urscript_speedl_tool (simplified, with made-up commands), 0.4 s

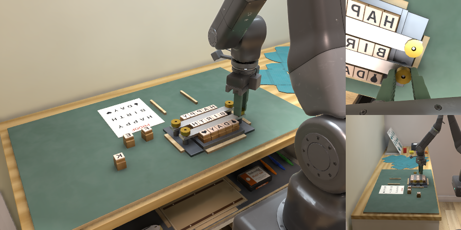R 177 463 775, 0 100 0, 59 0 81, 24. Base. Camera 528, -2 52 85, 100 3 0

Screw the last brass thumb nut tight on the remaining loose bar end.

speedl(in_tool([0.000, 0.000, 0.001, 0.00, 0.00, 2.07]), a=5)
rq_move(255)
set_base([0.000, 0.000, 0.000])
